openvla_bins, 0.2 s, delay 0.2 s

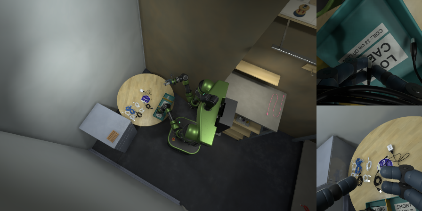R 71 -255 1780, -82 11 56, 46 -47 75, 30, tips 0 -24 129, 12 23 131, -12 23 131. L 26 94 2049, -2 29 96, -96 25 -10, 1, tips 0 11 144, 12 -8 146, -12 -8 146. Base. Camera 1984, 1 -36 -93

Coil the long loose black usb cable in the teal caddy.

128 128 128 128 128 128 61 128 128 128 128 128 128 128 128 128 128 128 128 128 128 128 0 128 112 123 128 122 134 128 122 134 128 128 128
